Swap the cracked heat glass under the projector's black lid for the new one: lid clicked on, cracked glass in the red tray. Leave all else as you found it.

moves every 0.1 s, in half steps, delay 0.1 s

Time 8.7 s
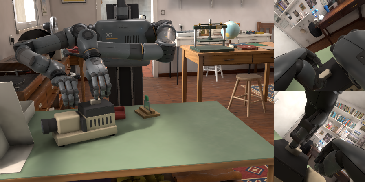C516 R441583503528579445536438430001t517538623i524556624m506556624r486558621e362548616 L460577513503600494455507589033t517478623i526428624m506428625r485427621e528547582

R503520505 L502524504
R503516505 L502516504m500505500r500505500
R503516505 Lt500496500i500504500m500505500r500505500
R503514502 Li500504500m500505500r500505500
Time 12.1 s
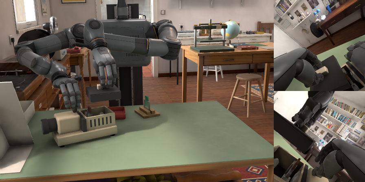C516 R443582500527582449533443425039t516508625i525564625m506563624r486564621e363546613 L470565513503600494454507589011t514464623i525438624m506435625r487443621e535543581

R490474477527518496500t500484497 L549486480
R502470471528520497500t500501499 L568488469
R514470473528520500500t501522501 L582490468t513455472
R518472481527520501500t501526501 L588490470
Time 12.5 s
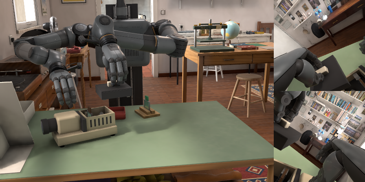C516 R442576494522591464519460410041t516509624i525567625m506567624r486568621e368541606 L484562506504600494455507589011t515464623i525438624m506435625r487443621e544542581

R513476490526524503500t501522500 L580486474
R507480498523526503500 L574486477
R508484503523526503500 L574486477
R511490509522528505500 L576488478e535490510
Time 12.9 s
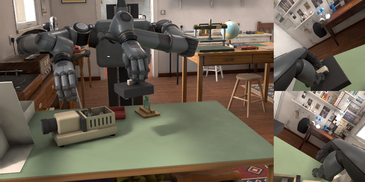C516 R444573494515596477504476403025t517525624i525567625m506567624r486568621e375537598 L499559501504600494455507589011t516464623i525438624m506436624r487443621e554541583

R513494513519530505500 L579488481e534486509
R512496520516530505500 L576488484
R511500524513532506500 L574488487
R512504527511534506500 L571490490
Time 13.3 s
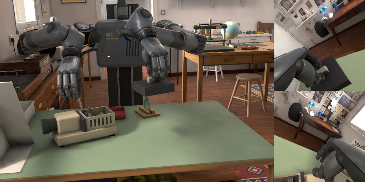C516 R446572498506599487478489403025t517526624i525567625m506567624r486568621e381534592 L518556496504600494455507589011t516464623i525438624m506436624r487443621e564539587

R513508528509534507500 L571492490
R516510528508534506500 L570494492
R516512528505534507500 L568494495
R513512528503534505500 L565496498
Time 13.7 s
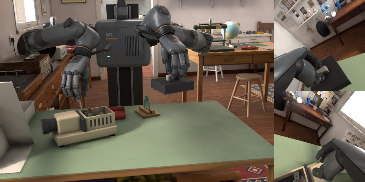C516 R449574504499600491454492412025t517526624i525567625m506567624r486568621e387532587 L533555494504600494455507589011t516464623i525438624m506436624r487443621e571539591

R512514527502534504500 L564498500e520496513
R514514524502536504500 L563500501e518494512
R515516522502536504500 L560502502e514500511
R515516520500534503500e550500479 L560504502e513498510
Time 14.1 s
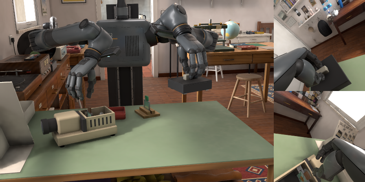C516 R451577508495600493434491425025t517526624i525567625m506567624r486568621e395532583 L545554493504600494455507589011t516464623i525438624m506436624r487443621e578538595

R513516516500534500500e549490480 L560506502
R510514513500534500500e553488481 L557506505
R508512512501534498500e551490481 L555508505
R507508508502528497500e545490485 L547510505
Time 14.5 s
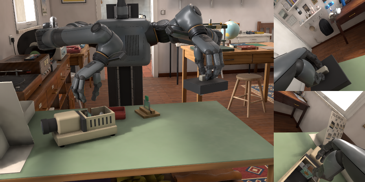C516 R454580511493600495415492448025t517526624i525567625m506567624r486568621e404529580 L559556493504600494455507589011t516464623i525438624m506436624r487443621e583538600

R505504504504520498500e540494488 L535506505t512455472i498529486
R502502504503512500500 L519502505
L506502505
R498502503500502500500
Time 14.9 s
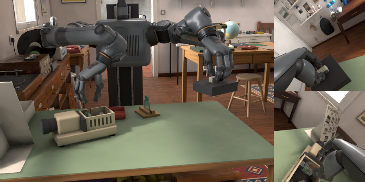C516 R454580511493600497411493454025t517526624i525567625m506567624r486568621e407528579 L563557493504600494455507589011t519465623i525437625m506438624r487443621e585538602

hold
Li498530485m500516492
hold
hold
R499500504
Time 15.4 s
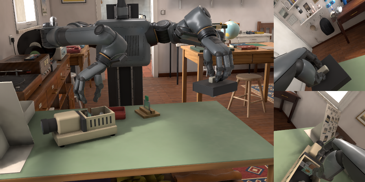C516 R454580511493600497411493455025t517526624i525567625m506567624r486568621e408528579 L563557493504600494455507589011t519465623i525437625m506438624r487443621e585538601

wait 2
R499512502e512500497 Le486502486
R497524500498500499500e514502496 Lt507460477i498526488m500514493
R496528502e512502497 Lt506466483i498522491m500512495
R498530503t500503500i500497500m500498501r500497500e515510494 Lt505472488i498518493m500510496
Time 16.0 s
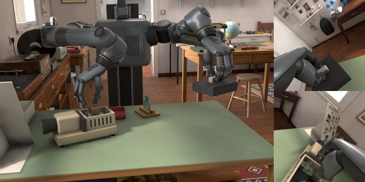C516 R454584510494600497411493455025t517526624i525567625m506567624r486568621e407527579 L563557493504600494455507589011t518465623i525437625m506437624r487443621e585538601

R499524502t500505500i499495500m500496501r500495500e517514495 Lt505476490i499517494m500509496
R500520503i499494500m500495500r500495500 Lt504478492i499515495m500508497
R499512504t500505500i499494500m500494500r500495500 Lt504480493
Rt500505500i499494500m500494500r500495500 Lt503481493i499514495m500507497
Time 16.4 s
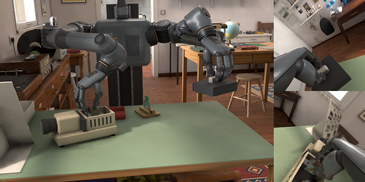C516 R454589510494600497411493455014t517531624i525561625m506562625r486562621e408529579 L563557493504600494455507589012t519466624i525437625m506438624r487443621e585538601

Rt500505500i499494500m500495500r500495500
Rt500505500i499494500m500494500r500495500 Lt502481494i499513496m500506498
Rt500505500i499494500m500494500r500494500 Lt502482494i499512496
R500500503501500498500i500498500m500494500r500494500
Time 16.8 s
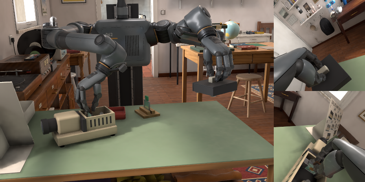C516 R453589510494600497411493455004t517535624i524556625m506556625r487557621e408529579 L563557493504600494455507589013t518467624i525437625m506438624r487443621e585538601

Rt500506498i500495498m500499499r501493500
Rt501513495i499492496m500498497
Rt502518492i499489495m500496496 Lt502482494
Rt502517493
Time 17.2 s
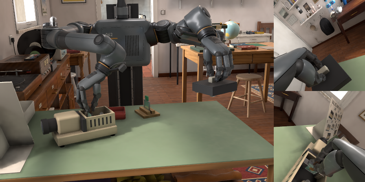C516 R454589510494600497411494455001t517537623i524555625m506556624r487550621e408529579 L563557493504600494455507589013t518467624i525437625m506438624r487443621e585538601

R499496504i499488496m500494498r500499500
R499482504t502516495
R499464504
R501450506
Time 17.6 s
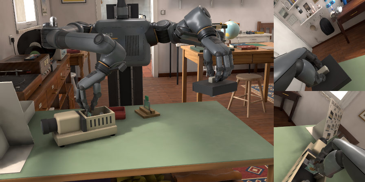C516 R453586510494600497411494455001t517537623i524554625m506555625r487549621e407527579 L563557493504600494455507589013t518467624i525437625m506438624r487443621e585538601

R501442506
R503440510498498503500
R507442521496494505500e510456503
R515456552493492509500e503440510
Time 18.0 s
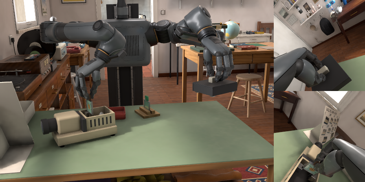C516 R454574511493600496412492453001t516537624i524554625m506555625r487549621e407519580 L563557493504600494455507589013t518467624i525437625m506438624r487443621e585538601

R522472584489488514500e503436512
R527492601490486515500e513438513
R528510604490486515500e527442511
R527524601489488517500e542448508 Lt501483494i499511496m500505497
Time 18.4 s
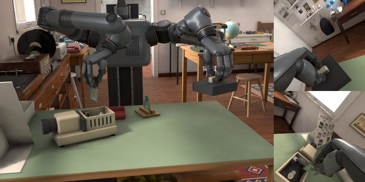C516 R459569531483597485419478446001t516537624i524554625m506555625r487549621e407504584 L563557493504600494455507589013t518467624i525437625m506438624r487443621e585538601

R528534599489488517500e559452506
R527544598492486517500e575458506
R525550594492486517500e589466507
R523554587490488515500e604474511
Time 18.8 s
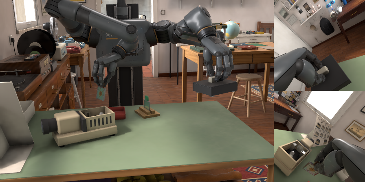C516 R463576549474594476428465441001t516537624i524554625m506555625r487549621e422493586 L563557493504600494455507589013t516467624i525438624m506437624r487443621e585538601

R520554577492488514500t503517494e607486513
R515544558494490511500e582502509
R510532539497494508500e555510505
R504518521498498503500e527508501
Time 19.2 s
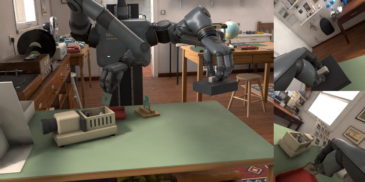C516 R467586563468589468437454438001t517537624i524554625m506555625r487549621e442491590 L563557493504600494455507589013t516467624i525438624m506437624r487443621e585538601

hold
hold
hold
R494518495
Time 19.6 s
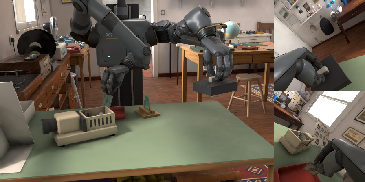C516 R467588564467588467437453438001t517537624i524554625m506555625r487549621e443491590 L563557493504600494455507589013t516467624i525438624m506437624r487443621e585538601

R487534487
R486540486
R487540487
R494534498
